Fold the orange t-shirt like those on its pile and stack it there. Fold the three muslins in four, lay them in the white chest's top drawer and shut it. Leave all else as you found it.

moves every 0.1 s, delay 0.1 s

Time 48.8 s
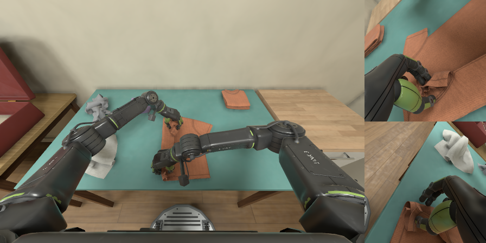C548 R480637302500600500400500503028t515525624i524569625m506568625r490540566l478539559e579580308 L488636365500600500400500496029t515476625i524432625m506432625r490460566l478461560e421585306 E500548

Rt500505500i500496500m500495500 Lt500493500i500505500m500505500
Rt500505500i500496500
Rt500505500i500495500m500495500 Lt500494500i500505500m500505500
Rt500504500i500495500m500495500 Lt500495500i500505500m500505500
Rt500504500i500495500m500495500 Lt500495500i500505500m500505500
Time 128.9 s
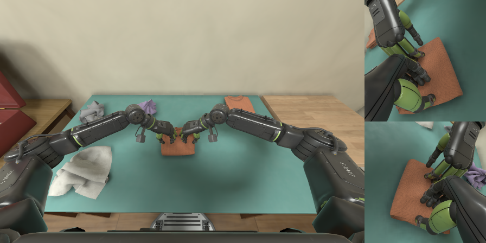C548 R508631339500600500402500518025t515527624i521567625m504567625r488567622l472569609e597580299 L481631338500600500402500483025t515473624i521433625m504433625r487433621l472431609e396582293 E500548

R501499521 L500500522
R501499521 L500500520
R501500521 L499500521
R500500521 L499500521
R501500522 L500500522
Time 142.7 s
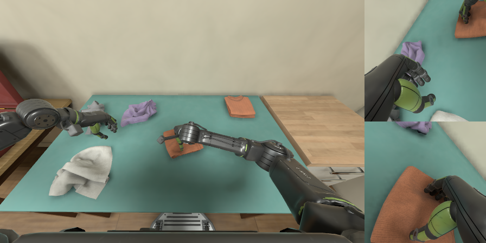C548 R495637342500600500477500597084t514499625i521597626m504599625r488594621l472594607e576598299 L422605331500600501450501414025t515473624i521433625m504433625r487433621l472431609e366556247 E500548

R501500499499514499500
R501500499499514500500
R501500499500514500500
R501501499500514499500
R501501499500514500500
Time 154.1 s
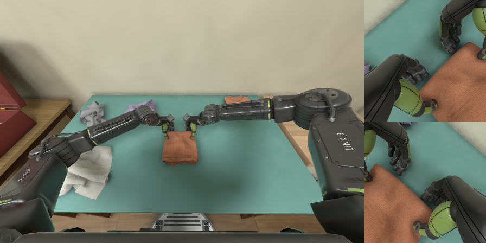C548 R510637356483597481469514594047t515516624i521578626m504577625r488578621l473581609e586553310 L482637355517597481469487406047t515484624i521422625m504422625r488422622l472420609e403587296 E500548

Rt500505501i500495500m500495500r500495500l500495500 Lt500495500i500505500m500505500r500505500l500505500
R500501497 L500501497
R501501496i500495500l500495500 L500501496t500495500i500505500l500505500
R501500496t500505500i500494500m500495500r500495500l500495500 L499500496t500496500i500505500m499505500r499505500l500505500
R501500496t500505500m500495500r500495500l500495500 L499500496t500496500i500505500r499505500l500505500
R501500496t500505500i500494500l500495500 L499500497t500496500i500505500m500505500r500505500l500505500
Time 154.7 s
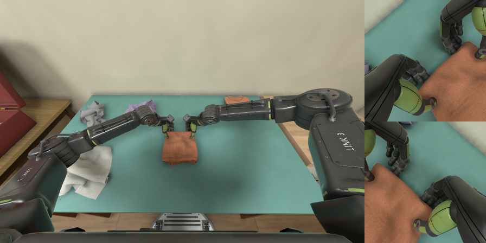C548 R510637355483597480469514594037t515520625i521572626m504572625r488572621l473575609e587553310 L482637354517597481469487406037t515480624i521428625m504427625r488427622l472426609e403587295 E500548

R501500496t500505500i500494500m500495500r500495500l500495500 L499500497t500496500i500505500m500505500r500505500l500505500
R501500497t500506500i500494500m500495500r500495500l500495500 L500500496t500495500i500505500m500505500r500505500l500505500
R501500497t500506500i500494500m500495500l500495500 L500500496t500495500i500505500m500505500r500505500l501505500
R501500496t500506500i500494500m500495500r500495500l500495500 L500500497t500495500i500505500m500505500r500505500l501505500
Rt500506499i500493499m500495500r500495500l500495500 L500500498t500495500i500505500m500505500r500505500l500505500
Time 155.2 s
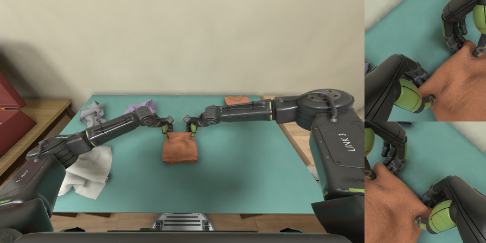C548 R510637354483596480469514594022t515527625i521563626m504564625r488565621l472567609e588553309 L481637353517597481469487406023t515474625i521435625m504435625r487436622l472434609e402587295 E500548

Rt500507499i500493499m500495500l500495500 L500501498t500495500i500506500m500505500r500505500l500505500
R500501499t500507499i500493499m500495500r500495500l500495500 Lt499494500i500506500m500505500r500505500l500505500
Ri500494500m500495500r500495500l500495500 Lt499493499i500507499m500505500r500505500l500505500
R500501499t499502500i500494500m500494500l500495500 Lt499492499i500507499m500505500r500505500l500505500
Ri500493499m500494499r500495500l500495500 Lt500497499i500507499m500506500r500505500l500505500
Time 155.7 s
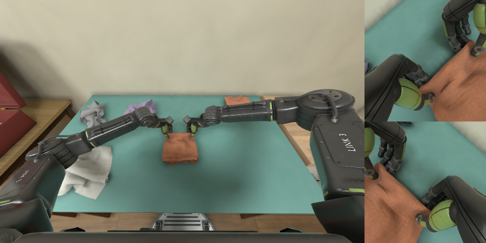C548 R510637353483596480469514594013t516530625i521557626m504559626r488558622l472559609e588554309 L481637353518596481469487406013t515470625i521442626m504442626r488443622l472441609e402587295 E500548

Ri500491498m500493499r500495500l500495500 Li500506500m500506500r500505500l500505500
Ri500492498m501493499r500495500l500495500 L500501499i500507499m500506499r500505500l500505500
Rm501493499r500495500l501495500 Li500508498m500507499r500505500l500505500
Ri499498499m501493499r500495500l501496500 Lt499495499i499504499m500502499r500504500
Rt500514497i499494498m500496498 L500501499t500488497i499506498m501503498
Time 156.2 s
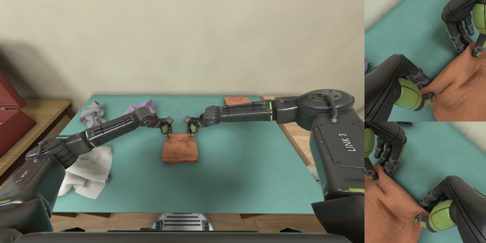C548 R510637353482596480469514594010t516527626i522552626m504553627r488551622l472551609e588554309 L481637353518596481469487406007t516470625i522448626m504448626r487451622l472449609e402587294 E500548

Rt500521495i498491497m500495497 Lt500481494i498510496m501504497
Rt501526492i498487495m500494496 Lt501478493i499512495m501506497
Rt501525492
hold
R501500499501500500500 L500500499
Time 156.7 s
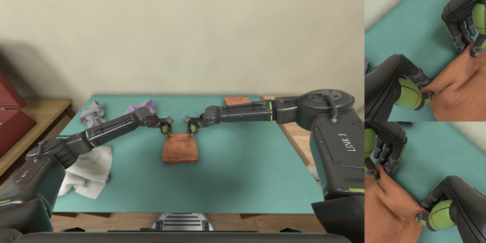C548 R510637353482596480469514594006t516531625i520551626m503552626r488548622l473549609e588554310 L481637353518596481469487406003t516467625i522449626m504449625r487453622l472451609e402588295 E500548

R502494497502500500500 L500494497501500500500
R502487495503500500500 L499487495503500500500
R502479493504500501500 L499479493504500499500
R502474491504500501500 L499474492504500499500
R502473490505500501500 L499473491504500499500
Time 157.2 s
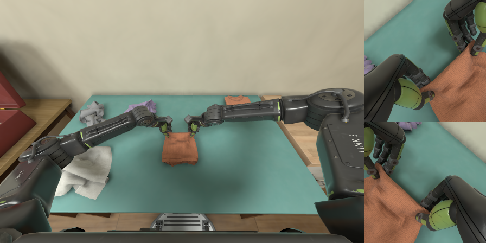C548 R511631351481597484469509595005t516532625i520552626m503552626r488547622l473549609e591552307 L481631350519597484469491405002t516466624i522448626m504449625r487453622l472451609e399586293 E500548

R501474490505500502500 L498474490504500499500
R501475489505500502500e510488493 L499474488505500498500
R502476487505500501500 L499475487505500498500
R502475486505500501500 L499475486505500498500
R501476485505500502500 L499475486505500499500
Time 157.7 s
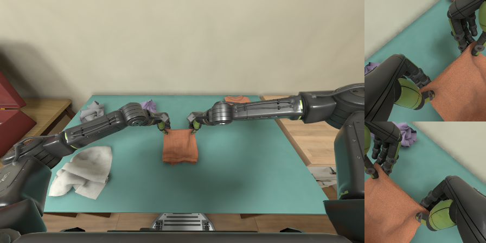C548 R511619346479598493469500595004t516532625i520552626m503552626r488547622l473549609e598546303 L481619345521597492469499405002t516466624i522448626m504449626r487453622l472451609e394583291 E500548

R501476486505500502500 L499476486505500499500
R501476486505500502500 L499476486505500498500
R501475486505500502500 L499475486505500498500e492490497
R502475486505500501500 L499475486506500498500
R501475485506499501500e507489492 L499475486506500498500
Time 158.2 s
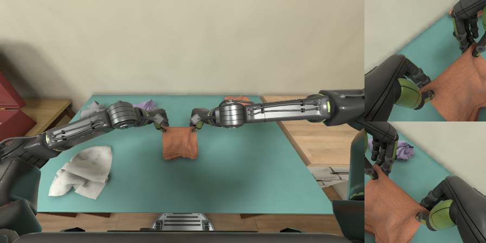C548 R511604338475597504470488595004t516533625i520552626m503552626r488547622l473549609e604542299 L480604338524597504470511405002t517466624i522448626m504449626r487453622l472451609e390578289 E500548

R501475485507500502500e509489491 L499474486506500498500
R501475487507500502500 L499474487507500498500
R502475490507500502500 L499475490507501498500
R501474494507500503500 L499474494507500498500
R501475497507500503500 L500474497508500497500
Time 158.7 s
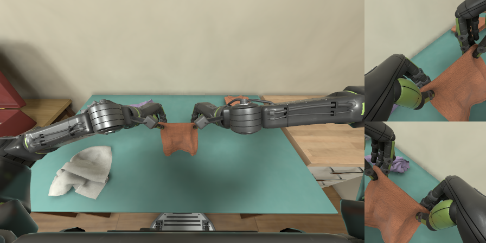C548 R511590332471594517470475592004t516533625i520553626m503552626r488547622l473549609e608538294 L480591332528595516470525408002t517466624i522448626m504449626r487453622l472451609e387574287 E500548

R501474500508501502500 L500474500508500497500
R501473501509501503500e503492494 L499473502509499497500
R501474503510501503500 L499473504510498497500
R501475505509502503500 L500475505509498497500
R501481505507502502500 L500480504507499498500
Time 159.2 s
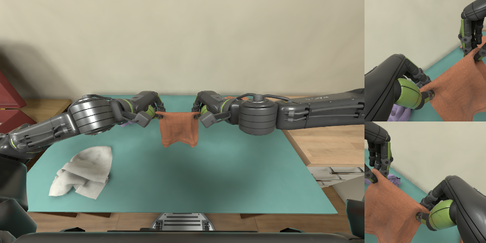C548 R511577334467589532473458587004t516533625i520553626m503552626r488547622l473549609e610535291 L480577334533589532474541413002t517466624i522448626m504449626r487453622l472451609e386571287 E500548

R501487504505501501500 L500486504505499499500
R500493502 L500493502
hold
hold
hold
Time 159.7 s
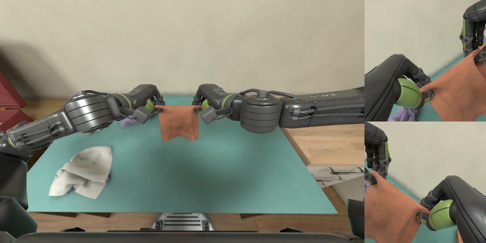C548 R511572336466586538475453585004t516534625i520553626m503552626r488547622l473549609e610534290 L480572335534586538476547415002t517466624i522448626m504449626r487453622l472451609e386570288 E500548

hold
hold
hold
hold
hold
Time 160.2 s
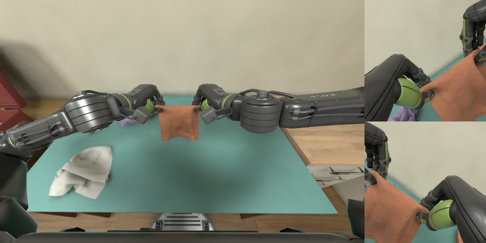C548 R511572336466586538475453585004t516534625i520553626m503552626r488547622l473549609e610534290 L480572335534586538476547415002t517466624i522448626m504449626r487453622l472451609e386570288 E500548

hold
hold
hold
B500497500
B501488499
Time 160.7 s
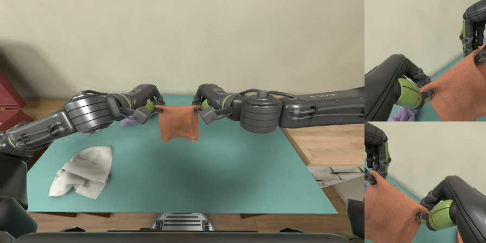C548 R511572336466586538475453585004t516534625i520553626m503552626r488547622l473549609e610534290 L480572335534586538476547415002t517466624i522448626m504449626r487453622l472451609e386570288 E500548

B502477497
R506500500 B503465495
B503456494
B504448494
B504444493
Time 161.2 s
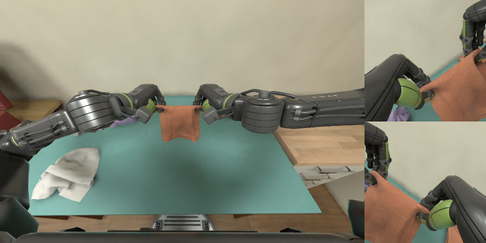C548 R512572336466586538475453585004t516534625i520553626m503552626r488547622l473549609e609534290 L481572335534586538476547415002t517466624i522448626m504449626r487453622l472451609e385570289 E500548

B504442492
B504441492
B505443493
B504447494
B503455494
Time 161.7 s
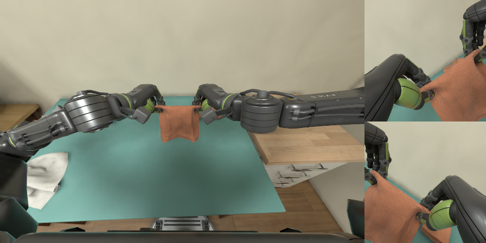C548 R511572336466586538475453585004t516534625i520553626m503552626r488547622l473549609e607534290 L480572335534586538476547415002t517466624i522448626m504449626r487453622l472451609e383570288 E500548

B503463495
B502473496
B501485498
hold
hold
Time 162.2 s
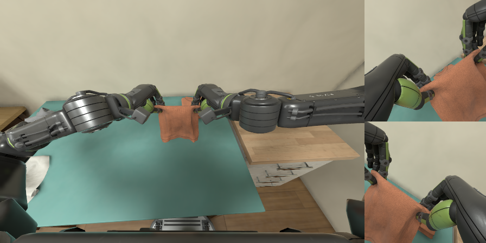C548 R510572336466586538475453585004t516534625i520553626m503552626r488547622l473549609e608534291 L479572335533586538475547415002t517466624i522448626m504449626r487453622l472451609e384570288 E500548

hold
hold
hold
hold
hold
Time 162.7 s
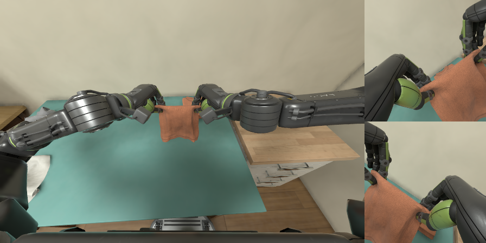C548 R511572336466586538475453585004t516534625i520553626m503552626r488547622l473549609e610534290 L480572335534586538476547415002t517466624i522448626m504449626r487453622l472451609e386570288 E500548

hold
hold
R500499499 L500499499
hold
hold
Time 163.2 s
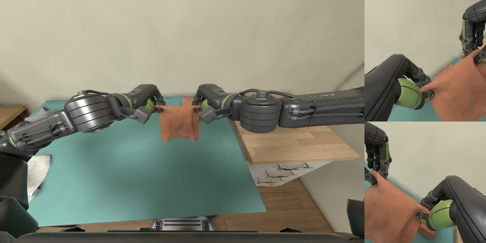C548 R511572336466586538475453585004t516534625i520553626m503552626r488547622l473549609e610534290 L481572336534586538476547415002t517466624i522448626m504449626r487453622l472451609e387570289 E500548

hold
hold
hold
hold
hold
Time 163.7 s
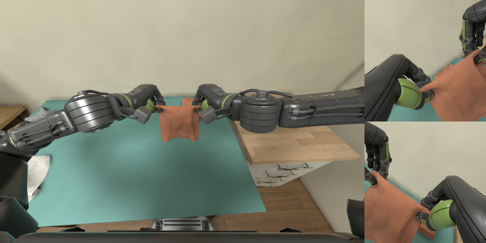C548 R511572336466586538475453585004t516534625i520553626m503552626r488547622l473549609e610534290 L481572336534586538476547415002t517466624i522448626m504449626r487453622l472451609e386571289 E500548

hold
hold
R503499505501500500500 L502499505501500500500
R506498513503499500500 L506499512503499500500
R510499520504499501500 L510499519504498499500
R513499525504499501500 L512498523504498499500
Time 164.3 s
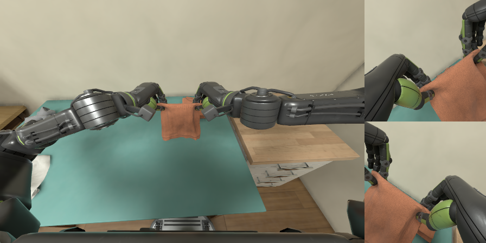C548 R513572340465585540474451583004t516534625i520553626m503552626r488547622l473549609e612535290 L482572340533585540477549416002t517466624i522448626m504449626r487453622l472451609e388571290 E500548

R513499527505499501500 L512498525505499499500
R513499527505499501500e505506495 L512498526505499499500
R512499527505499501500 L511499526505498499500
R511498527505499502500 L510499525506498499500
R511499528505499502500 L510500525505499499500
